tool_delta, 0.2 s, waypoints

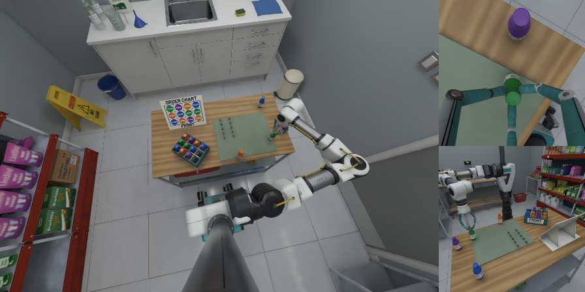R 391 940 475, 0 100 0, 14 0 -99, 24, tips 0 -16 199, 17 10 200, -16 10 200. Base. Camera 1854, -1 93 37, 100 1 0

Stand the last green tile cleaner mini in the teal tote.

R500500499500500500483t500507497i486492495m512493495 B500500500
